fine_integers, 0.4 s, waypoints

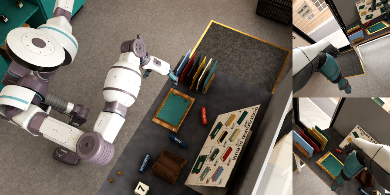R 685 111 1103, 0 0 -100, 100 0 0, 119, tips 21 -14 152, 30 130 154, 6 130 155. L 369 537 1184, 0 0 -100, -100 0 0, 119, tips 21 14 152, 29 -130 154, 6 -127 154. Base. Camera 845 -683 2372, -14 47 -87, 97 25 -1
68464,11079,110281,22214,22212,1,11900,2132,-1355,15192,2993,12956,15361,576,13024,15452,36857,53700,118379,22213,-22214,3,11900,2136,1355,15192,2929,-12964,15354,577,-12741,15441,0,0,0

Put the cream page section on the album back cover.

68473,11072,110274,22215,22213,0,11900,2124,-1353,15192,2996,12954,15362,572,13022,15453,36867,53691,118380,22213,-22214,1,8335,2136,1354,15193,2164,-12955,15253,840,-5417,9460,-1,-1,0
